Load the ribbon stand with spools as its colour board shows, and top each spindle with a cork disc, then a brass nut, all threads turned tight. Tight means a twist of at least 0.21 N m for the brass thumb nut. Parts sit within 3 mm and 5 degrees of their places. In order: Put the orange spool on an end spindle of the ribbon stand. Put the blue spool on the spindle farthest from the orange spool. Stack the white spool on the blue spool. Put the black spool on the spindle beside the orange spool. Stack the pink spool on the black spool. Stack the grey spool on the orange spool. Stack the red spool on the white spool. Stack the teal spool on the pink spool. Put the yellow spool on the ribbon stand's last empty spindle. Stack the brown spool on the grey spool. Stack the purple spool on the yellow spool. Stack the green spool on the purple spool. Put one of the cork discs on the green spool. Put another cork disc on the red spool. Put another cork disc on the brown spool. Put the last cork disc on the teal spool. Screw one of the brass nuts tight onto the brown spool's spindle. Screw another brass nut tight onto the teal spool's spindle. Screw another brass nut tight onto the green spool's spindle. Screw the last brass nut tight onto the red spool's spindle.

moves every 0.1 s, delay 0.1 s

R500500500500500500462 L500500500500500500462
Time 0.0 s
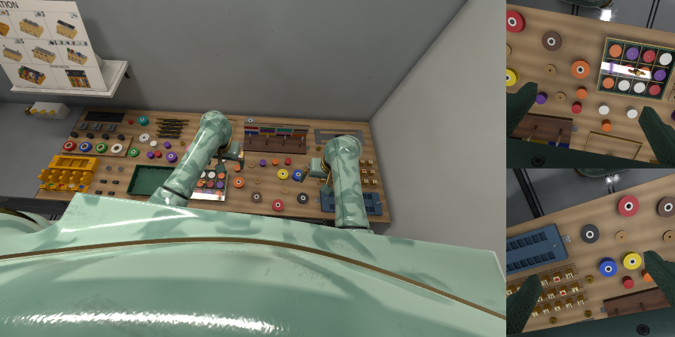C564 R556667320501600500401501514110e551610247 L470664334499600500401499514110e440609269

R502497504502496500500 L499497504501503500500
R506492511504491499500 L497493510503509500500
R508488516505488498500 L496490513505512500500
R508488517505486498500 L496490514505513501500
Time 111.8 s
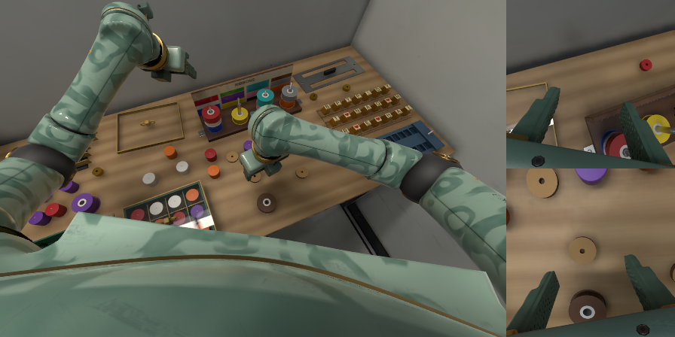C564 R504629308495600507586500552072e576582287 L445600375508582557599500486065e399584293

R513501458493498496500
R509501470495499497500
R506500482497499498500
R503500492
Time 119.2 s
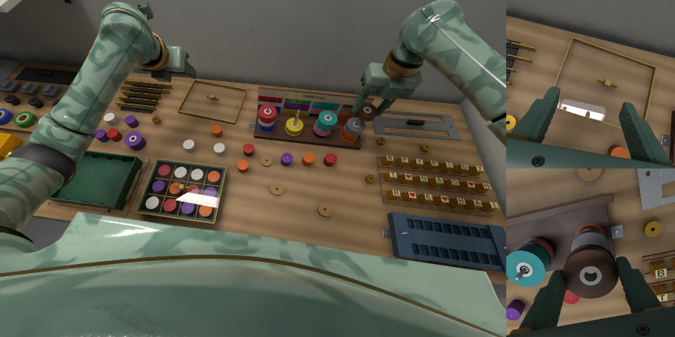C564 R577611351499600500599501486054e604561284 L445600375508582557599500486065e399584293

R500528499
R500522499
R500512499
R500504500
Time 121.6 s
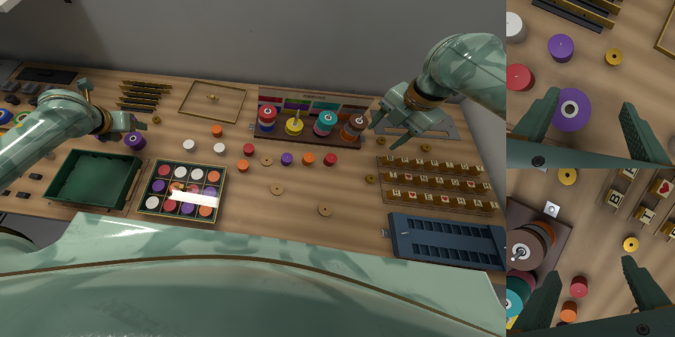C564 R583610328500600501547500412065e620556268 L403625346499586551600499503065e370574255

R505499477499530500500 L497502497499499501500
R506498475499529500500
R506498474499527500500
R506498477500522500500
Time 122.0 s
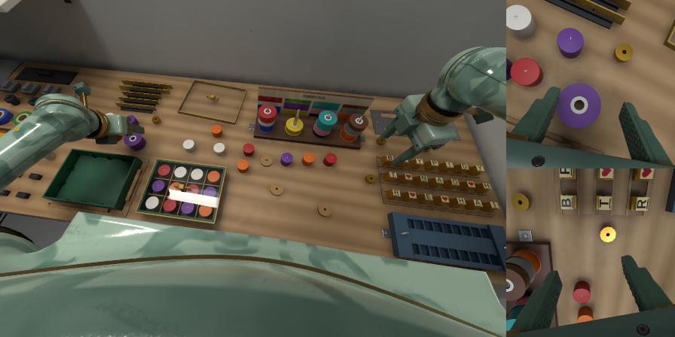C564 R585609317500600500500500400065e627552257 L402626344498587550600500504065e369573253

R504498482500515500500
R502499490499507500500
R501500497499502500500
hold
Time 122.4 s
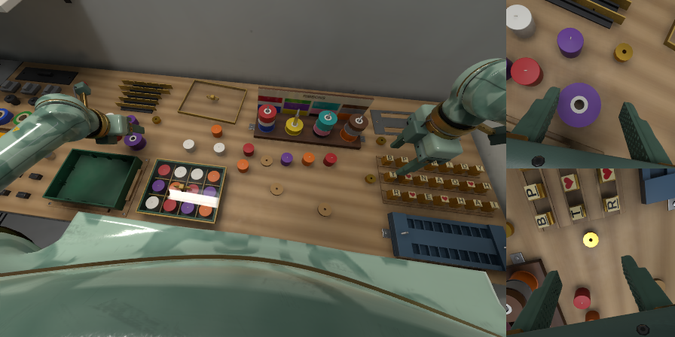C564 R586609312500600500486500401065e629550253 L402626345498587550600500504065e369573254

hold
R500499500
hold
L499500500
R500499501
hold
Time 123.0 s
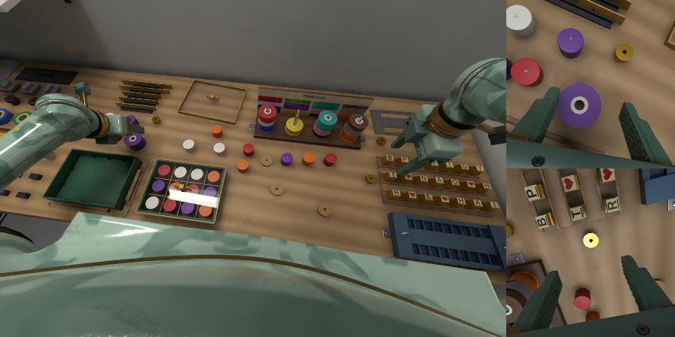C564 R587609312500600500486500401065e629550254 L402626345498587550600500504065e369573253

L500499499
hold
hold
L495505500
L492510500
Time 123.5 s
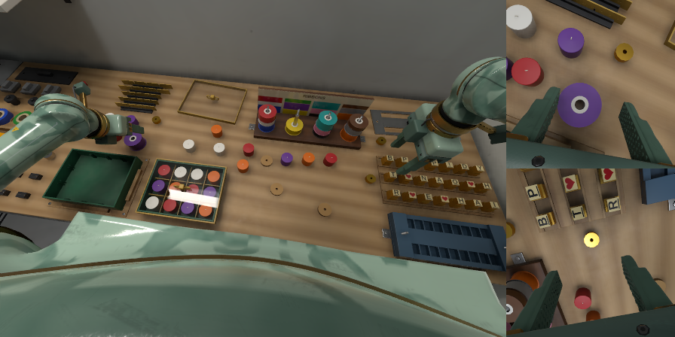C564 R587609312500600500486500401065e628550254 L401627344498587550600500504065e369573253

L494516500
L498520499
L500517499
L500512500e506509497
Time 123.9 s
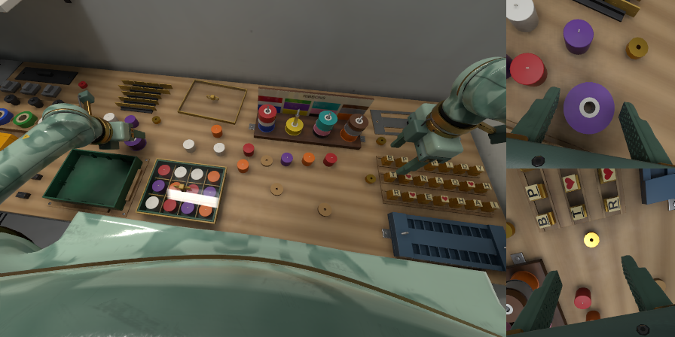C564 R587609312500600500486500401065e628550254 L399634344498587550600500504065e370575252

L500509500e506508498
L500509499
hold
L500501500
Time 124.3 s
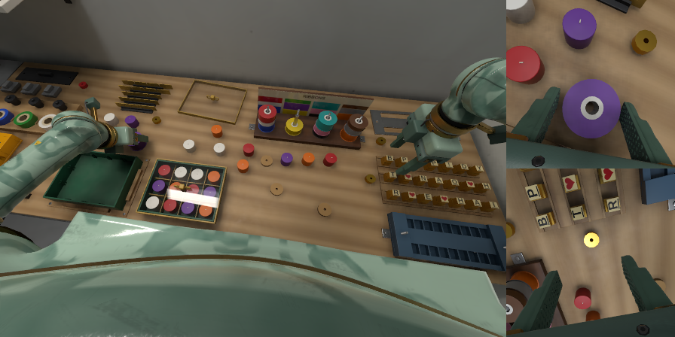C564 R587609312500600500486500401065e628550254 L399638344498587550600500504065e372579252

hold
hold
L500500500500500500484
hold
hold
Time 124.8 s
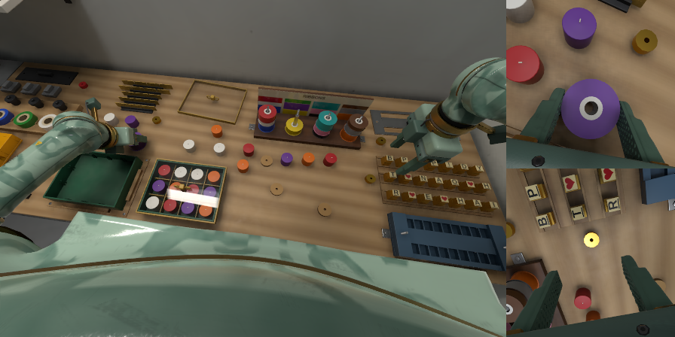C564 R587609312500600500486500401065e628550254 L399639345498587550600500504055e373579252

hold
L500498499500500500491
L500490499
L503480500
L516474500
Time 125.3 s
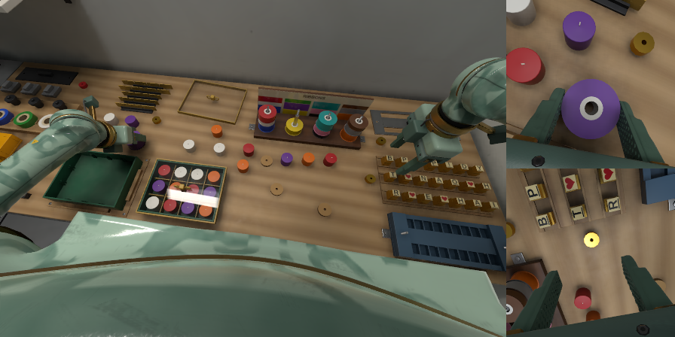C564 R587609312500600500486500401065e628550254 L400634344498587550600500504055e371577252

L531473500500501500500e503504511
L543479500500502500500e512515515
L551486500e520523519
L554489500500502500500e526526522
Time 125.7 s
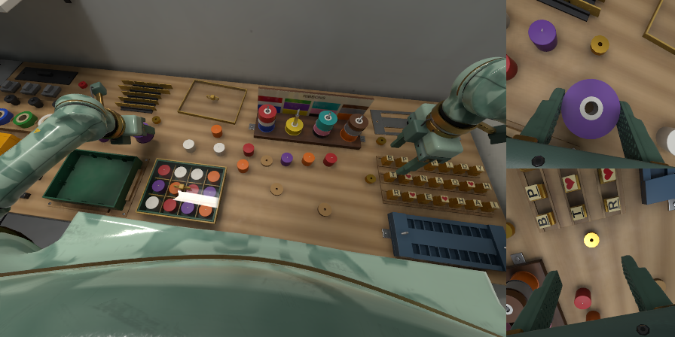C564 R587609312500600500486500401065e628550254 L417625344498587550600500502055e376582258

L555490500500503500500e530526523
L555490500e534525524
L554491500500502499500e538524524
L554491500500503499500e540522523
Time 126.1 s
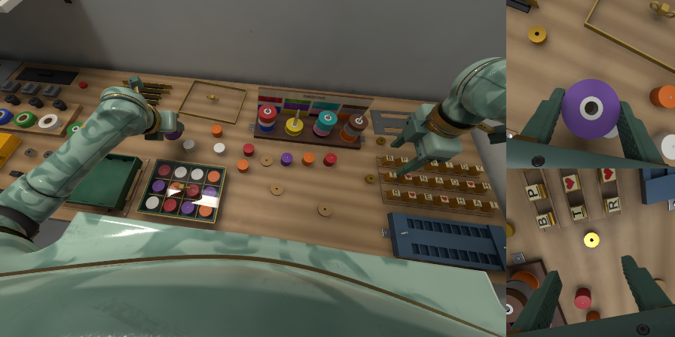C564 R587609312500600500486500401065e628550254 L441621345500587550600500499055e391593269

L554490500500503500500e543519523
L554490500500503500500e546515522
L554490499500503500500e547512520
L554490499500503500500e548509518
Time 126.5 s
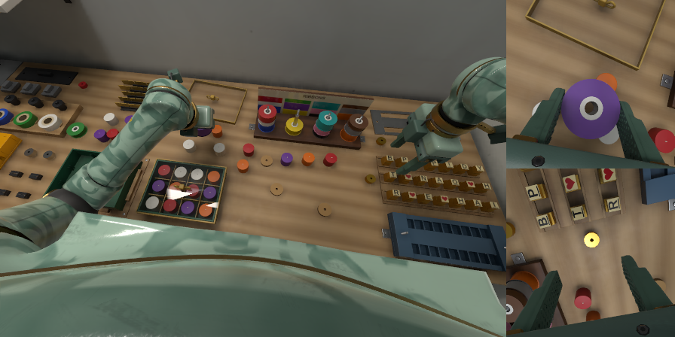C564 R587609312500600500486500401065e628550254 L464617345502587550600500495055e410600279

L554490500501503500500e549506516
L553490500501503499500
L553490499500502499500
L553490499500502500500
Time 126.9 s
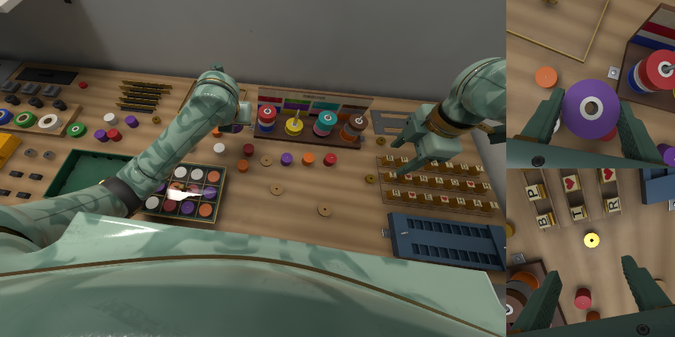C564 R587609312500600500486500401065e628550254 L488613345504587550600500491055e432601285

L554490499500503500500
L553490500
L552490500501502499500
L552491499501502499500
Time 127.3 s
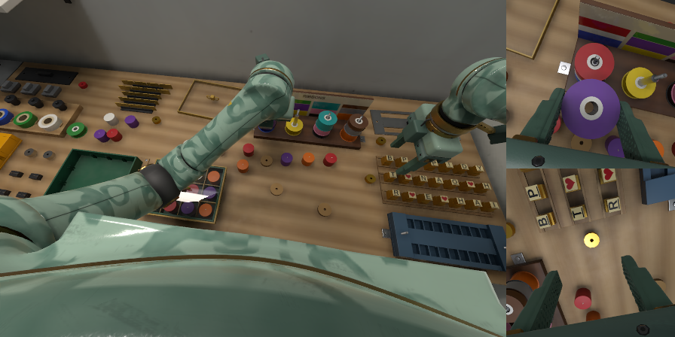C564 R587609312500600500486500401065e628550254 L511609345506587550599500488055e451596290

L549491499500502499500
L539492499
L526495500
L512498500
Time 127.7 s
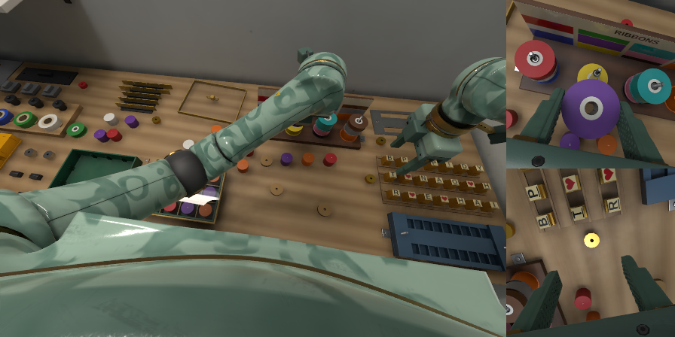C564 R586609312500600500486500401065e628550254 L528606345507587550599500487055e464589293

hold
hold
hold
L500502515
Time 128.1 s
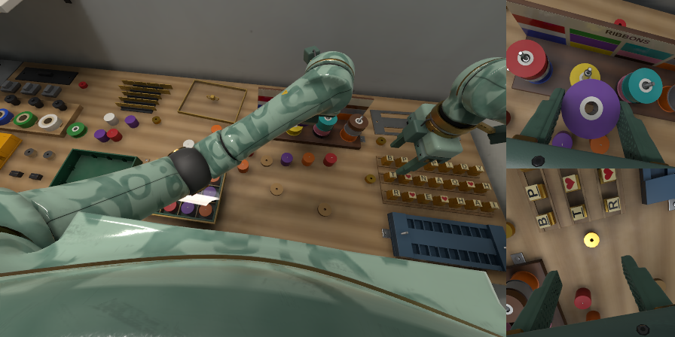C564 R587609312500600500486500401065e628550254 L530606345507587550599499486055e465589293

L500504529
L500504531
L500504524
L500508513
